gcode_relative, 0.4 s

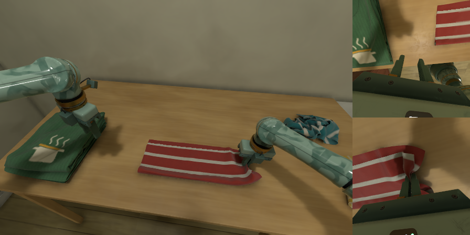R 486 -228 830, 0 5 -100, -1 -100 -5, 4. L 421 334 1012, 0 0 -100, -33 -94 0, 36. Base. Head 8 45. Camera 136 11 1408, 70 10 -71, 14 -99 0

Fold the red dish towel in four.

T1 G91 G1 X0.1 Y13.9 Z41.5 A-1.4 B-0.4 C0.0 S0.0
